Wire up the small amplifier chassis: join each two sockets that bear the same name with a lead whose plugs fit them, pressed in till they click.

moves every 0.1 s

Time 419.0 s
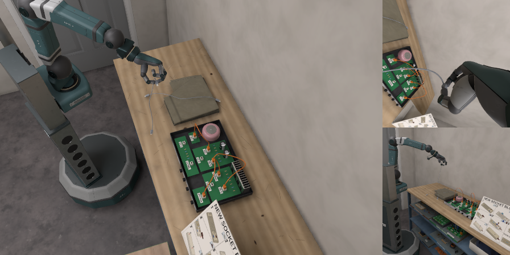C556 R462734456522572434595500533001t519535606i518557608m507545563e342682514

R499506437499512500500
R498506440499510500500
R498505445499509500500
R498505451499508500500
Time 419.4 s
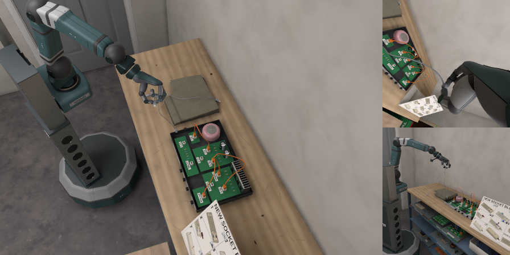C556 R461736432513572432598501519001t519535606i518557608m507545563e351683507

R498505457499507500500
R498504463500506499500
R498504468500505499500
R499503474499504500500t502519489i504482488
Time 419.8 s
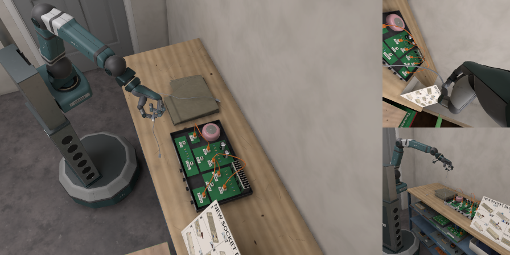C556 R460738418507572431599500511001t519535606i518557608m507545563e358685501

R499502478499503500500t502517490i504484489m500500499
R499501485t501513493i503487492m500501498
R499501491500501500500t500509495i502490494
Rm500501500
